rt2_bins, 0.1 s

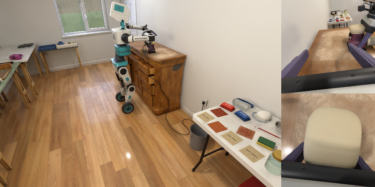R 445 -99 977, 37 1 -93, 1 -100 0, 98. L 595 150 1124, 16 -94 -31, -99 -17 -1, 128. Base. Camera -570 -2288 1669, 30 80 -52, 93 -37 -4

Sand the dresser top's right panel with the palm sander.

0 127 135 128 128 128 128 80 128 128 128 128 128 128 0 128 128 128
